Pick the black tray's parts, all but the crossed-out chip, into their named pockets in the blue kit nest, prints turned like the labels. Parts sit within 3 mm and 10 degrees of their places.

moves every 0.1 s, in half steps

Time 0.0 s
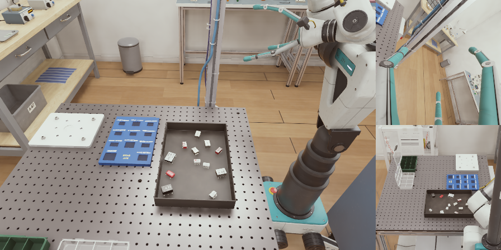C542 R561579446430535562549461578175t500404700i583548700m417548700e579496460

R503498497
B500502500
B500508500
B501516501
B501525501
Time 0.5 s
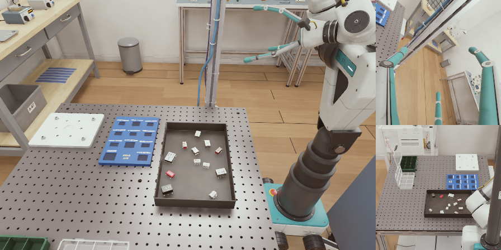C542 R560579443430535561549462578175t500404700i583548700m417548700e578496456

B502533501
B502540501
R502498492 B503547502
B503553502
B503558502
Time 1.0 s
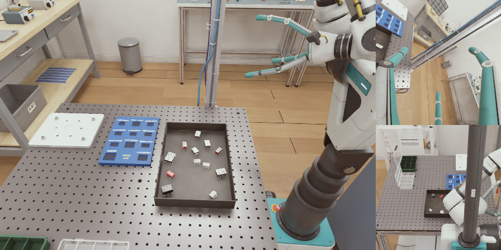C542 R557579418429535561549461578175t500404700i583548700m417548700e575496433

B503562502
B503566502
B503570503
B503572503
B504573503
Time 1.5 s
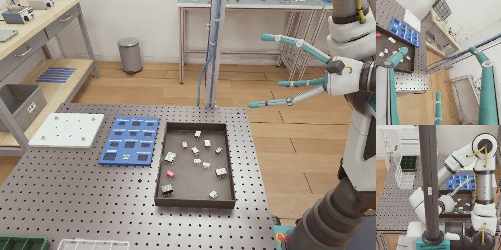C542 R553579385429535561548461579175t500404700i583548700m417548700e571496398

B504573502
B504573502
B503571503
B503568503
B503564502
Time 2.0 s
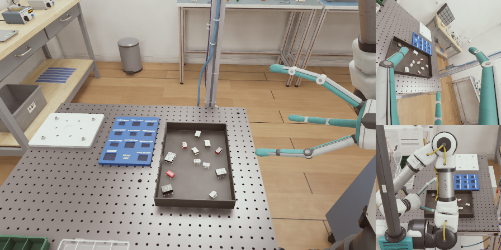C542 R548579343428535560547461579175t500404700i583548700m417548700e566496360

B503560502
B503555502
B503549502
B502542502
B501535501
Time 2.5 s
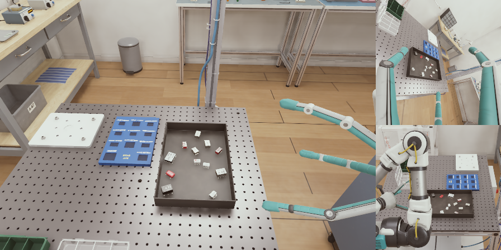C542 R545579318428535560547461579175t500404700i583548700m417548700e563496333

B501527501
B501520501
B501511500
hold
hold
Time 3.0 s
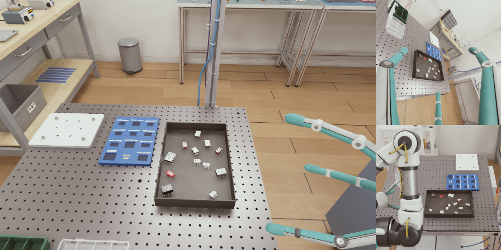C542 R545579309428535560547461579175t500404700i583548700m417548700e562496324

hold
R504492501
R503478495e506482499
R505462495e510464502
R505446495e511450504
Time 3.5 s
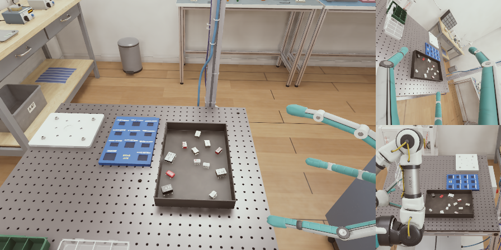C542 R545575310428535560547461580175t500404700i583548700m417548700e563493325

R505436495e511446515
R503432497e510448521
R500434498e508448518
R500440498e507450514
R501446496e505450507
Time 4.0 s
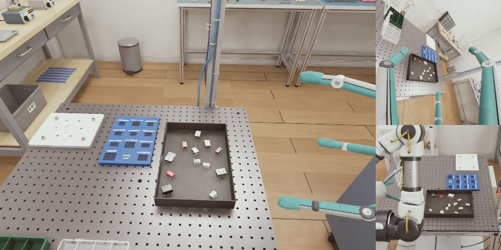C542 R545561310428535560547461579175t500404700i583548700m417548700e566481327

R501448496e503450505
R501446496e503450505
R500446498e503450505
R500452498e500450500
R500464498e497456493
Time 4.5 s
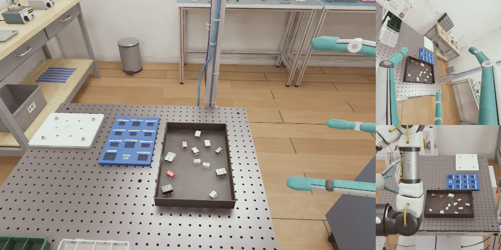C542 R545551310428535560547461579175t500404700i583548700m417548700e566470328

Re495474493
hold
hold
hold
hold
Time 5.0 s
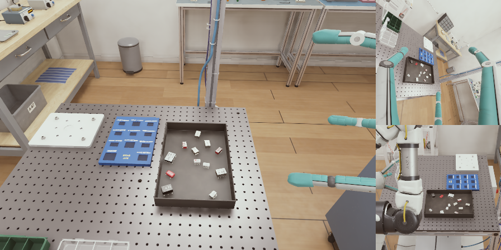C542 R545549310428535559547461580175t500404700i583548700m417548700e566467327

hold
R503496497
hold
R498500498497500497500
R492506498493502496500
R486512499487502493500
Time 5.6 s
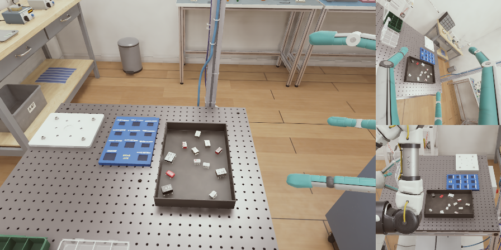C542 R544550310429538559546463580175t500404700i583548700m417548700e565467329

R478516499484504490500
R473520500478504487500e484524574
R467524503474504486500e484530586
R460526504470506485500e485538601
R454530506467506483500e482550611
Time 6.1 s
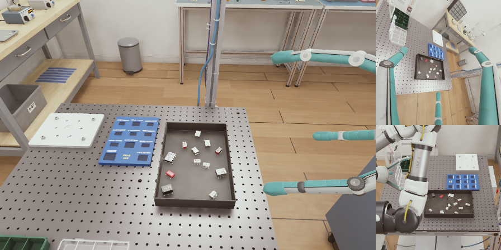C542 R537556310436555553546473584175t500404700i583548700m417548700e561473343

R445534511465508482500e485562619
R441536518463508484500e491572627
R435538525460510485500e499582631
R434542533460512487500
R432546543459512489500
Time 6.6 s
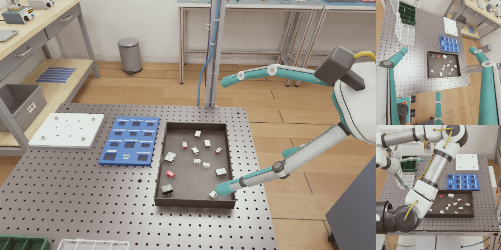C542 R523567315448576538551492586175t500404700i583548700m417548700e559488370

R431550553461514490500
R433554565465514492500
R437558576466516495500
R441562584470518496500
R450566592472518496500
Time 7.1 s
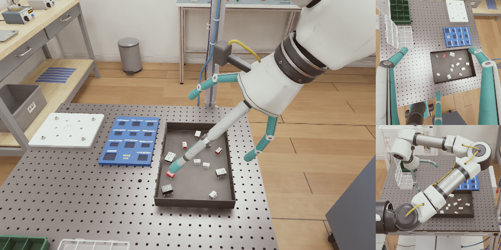C542 R510580328456587524560509579175t500404700i583548700m417548700e567510395

R459568596478518499500
R468570600480518500500
R479568598484518501500
R488566596486518499500
R496562587490516500500
